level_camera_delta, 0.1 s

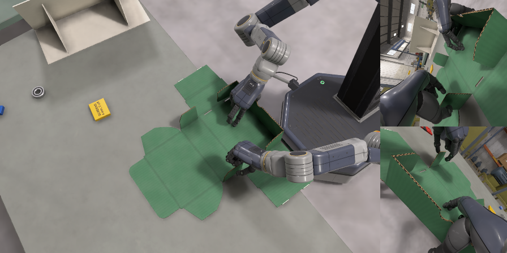R 80 1176 663, -11 99 4, -69 -5 -72, 96, tips 16 -8 122, 24 104 125, 6 107 125, -10 40 66, -21 39 60. L 39 1121 448, -50 85 -15, 50 15 -85, 16, tips 15 -25 124, 15 -68 125, 7 -44 74, -10 -40 66, -21 -39 60. Base. Camera 1989, -7 88 46, 100 8 0

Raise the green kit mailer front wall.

R503518501506499493499t500500500i500504498m505492503r500500500l500500500 L499501497500498500495t500496500i500505500m500500500r500500500l500500500 B500500500
